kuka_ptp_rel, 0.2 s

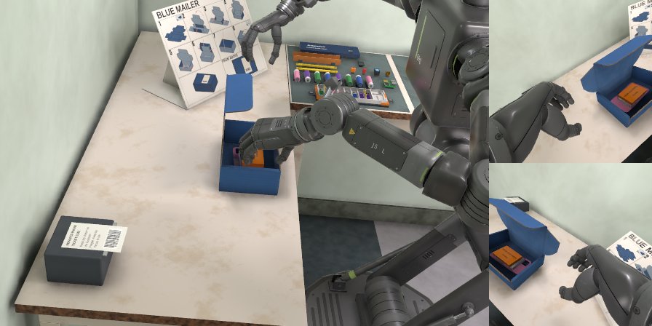R joints 57 77 -59 121 74 -45 37, 439 -251 1023, 5 34 -94, 97 22 13, 47, tips 15 17 124, 20 77 125, 4 81 125, -12 79 122, -28 80 109. L joints 43 73 -43 120 73 -50 34, 442 247 1022, 4 -34 -94, -96 24 -13, 42, tips 15 -17 124, 21 -74 125, 4 -74 126, -12 -75 121, -27 -77 109. Torso joints 343. Base. Camera 550 1309 1694, -5 -83 -55, -100 0 9

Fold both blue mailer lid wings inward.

R: PTP_REL {A1 1.02, A2 -5.10, A3 1.03, A4 -5.33, A5 2.65, A6 -1.11, A7 3.35}
R: GRIP(42.8)
R: SET_thumb({thumb_x 0.0, thumb_y -0.2, thumb_z 0.1})
R: SET_index({index_x 0.0, index_y -2.8, index_z 0.0})
L: PTP_REL {A1 2.56, A2 -5.98, A3 0.39, A4 -5.45, A5 1.63, A6 -2.55, A7 3.34}
L: GRIP(37.2)
L: SET_thumb({thumb_x 0.0, thumb_y -1.6, thumb_z 0.0})
